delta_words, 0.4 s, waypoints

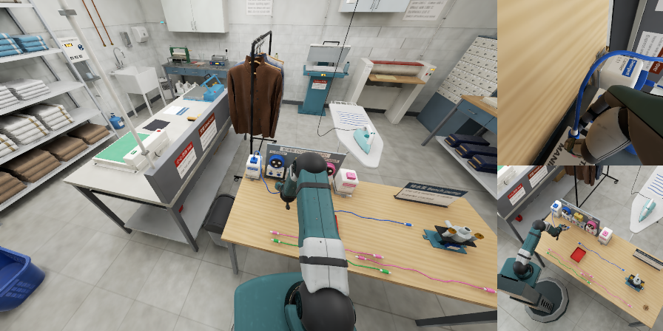R 245 838 685, 64 54 55, -74 22 64, 4, tips 16 32 124, 16 58 125, 7 45 63. Base. Camera 1726, 0 69 72, 100 0 0

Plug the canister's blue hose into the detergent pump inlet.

R left 78 up 16 away 13 tipnear 13 ccw 21 tipright 15 close 4t502518494i503483493m500499500
